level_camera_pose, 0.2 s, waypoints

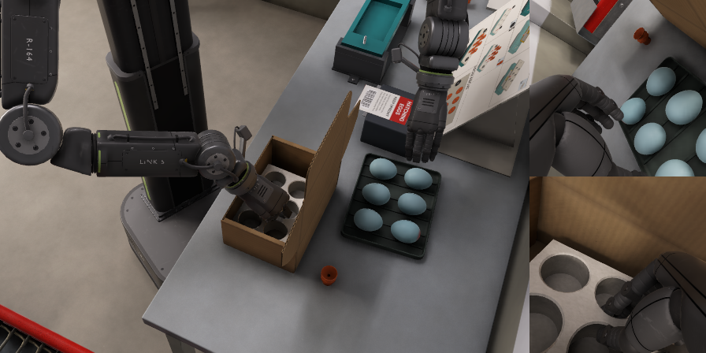R 27 947 598, 13 97 22, 85 0 -52, 7, tips 12 26 105, 20 44 106, 5 48 105, -8 35 47, -18 35 43. L 292 845 678, 13 99 -5, 35 0 94, 53, tips 13 -7 104, 18 -72 106, 3 -72 105, -10 -73 102, -23 -75 92. Base. Camera 989, 0 82 58, 100 0 0
R507737400513597522585500448007t500500500i500500500m500500500r500500500l500500500 L573711419513599495535500594053t500500500i500500500m500500500r500500500l500500500 B500500500

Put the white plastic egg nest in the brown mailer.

R501737397513597522585500448000t502511497i499497498m500497499 Lm500501500
